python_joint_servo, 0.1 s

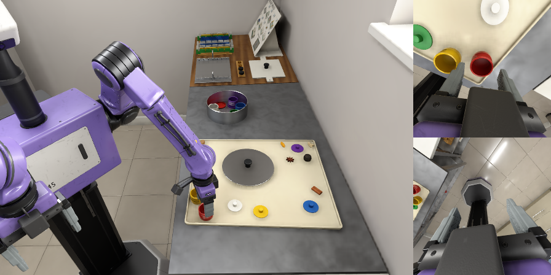R joints 148 39 64 106 97 115 -160, 401 -137 369, 0 0 -100, 0 -100 0, 94. L joints 148 -14 -10 126 46 -34 35, 405 274 71, 0 0 -100, 89 -47 0, 68. Torso joints 782. Base. Camera 840 -132 857, -54 54 -64, 74 67 -6
right.servo_j([2.588, 0.684, 1.125, 1.853, 1.692, 2.003, -2.791])
right.gripper.move(0.094)
left.servo_j([2.579, -0.243, -0.181, 2.191, 0.806, -0.585, 0.616])
left.gripper.move(0.068)
torso.move(0.782)
base.move(0.000, 0.000, 0.000)

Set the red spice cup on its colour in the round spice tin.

right.servo_j([2.587, 0.682, 1.124, 1.850, 1.692, 2.003, -2.791])
left.servo_j([2.517, -0.219, -0.173, 2.174, 0.807, -0.525, 0.583])
